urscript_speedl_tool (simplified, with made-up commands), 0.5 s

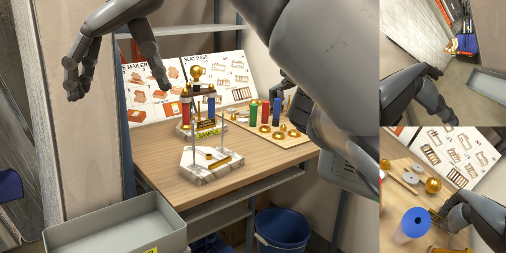R 406 462 1361, 0 100 0, -51 0 86, 3, tips 16 36 124, 24 55 125, 6 55 125, -13 55 121. L -99 101 412, 1 100 1, 100 -1 6, 96, tips 17 13 122, 29 -106 123, 6 -107 125, -18 -107 121. Base. Camera 509, -1 38 93, 100 3 0

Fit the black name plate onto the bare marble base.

right: speedl(in_tool([0.003, -0.001, -0.056, 0.00, 0.00, 0.00]), a=5)
right: rq_move(254)
right: set_thumb([0.003, 0.021, -0.008])
right: set_index([-0.002, -0.015, -0.007])
right: set_middle([0.000, -0.007, -0.005])
right: set_ring([0.000, -0.005, -0.002])
left: speedl(in_tool([0.000, 0.000, 0.000, 0.00, 0.00, 0.00]), a=5)
left: rq_move(0)
left: set_thumb([0.000, 0.000, 0.000])
left: set_index([0.000, 0.000, 0.000])
left: set_middle([0.000, 0.000, 0.000])
left: set_ring([0.000, 0.000, 0.000])
set_base([0.000, 0.000, 0.000])
